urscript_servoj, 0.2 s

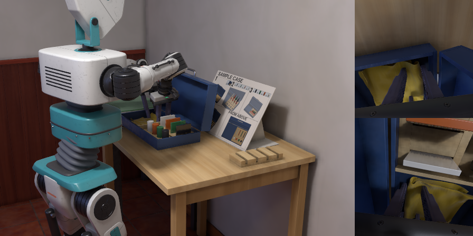R joints 95 -10 -121 53 -66 49 -18, 573 120 35, 18 27 -95, -95 29 -10, 36. L joints 79 33 -86 53 -78 77 -91, 603 223 35, 0 -32 -95, 95 -29 10, 35. Torso joints 396. Base. Camera -944 -1426 744, 69 66 -31, 69 -72 0
servoj([1.6506, -0.1664, -2.1152, 0.9170, -1.1492, 0.8600, -0.3104]) # right
rq_move(184) # right
servoj([1.3795, 0.5702, -1.5013, 0.9280, -1.3681, 1.3379, -1.5796]) # left
rq_move(184) # left
set_torso([0.396])
set_base([0.000, 0.000, 0.0000])

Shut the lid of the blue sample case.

servoj([1.6875, -0.1569, -2.0983, 0.9392, -1.1401, 0.8836, -0.3020]) # right
servoj([1.4080, 0.5825, -1.4953, 0.9510, -1.3645, 1.3660, -1.5603]) # left
set_base([0.000, 0.000, -0.0002])
